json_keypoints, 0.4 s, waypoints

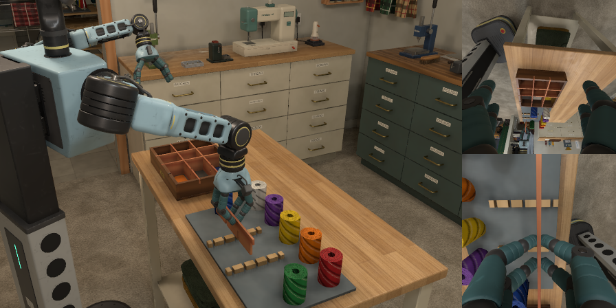R 182 -491 132, 0 0 -100, -92 39 0, 0, tips 19 -7 130, 19 8 130, -19 7 131, -19 -8 131. L 533 235 250, -14 -46 -88, 95 -30 0, 112, tips 19 66 131, 19 -66 131, -19 -66 131, -19 66 131. Base. Camera -504 -1116 748, 66 61 -44, 67 -74 0
{"right": {"points": [182.2, -491.4, 252.1, 191.7, -495.2, 132.1, 173.3, -487.5, 132.1], "thumb": [18.5, -7.3, 129.8], "index": [18.6, 7.6, 130.3], "middle": [-18.6, 7.4, 130.8], "ring": [-18.6, -7.5, 130.7]}, "left": {"points": [549.7, 289.6, 355.5, 595.3, 214.7, 250.4, 469.7, 254.3, 250.2], "thumb": [18.6, 66.1, 131.0], "index": [18.6, -66.1, 131.0], "middle": [-18.6, -66.1, 131.0], "ring": [-18.6, 66.1, 131.0]}, "base": [0.0, 0.0, 0.000]}

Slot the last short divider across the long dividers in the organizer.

{"right": {"points": [211.5, -473.1, 277.8, 221.1, -476.4, 157.9, 202.3, -469.6, 157.8], "thumb": [18.5, 9.4, 120.8], "index": [18.6, -18.1, 114.0], "middle": [-18.6, -19.5, 113.5], "ring": [-18.6, 19.2, 114.2]}, "left": {"points": [550.0, 289.5, 355.3, 595.5, 214.6, 250.2, 469.9, 254.2, 250.0]}, "base": [-0.1, 0.0, 0.000]}
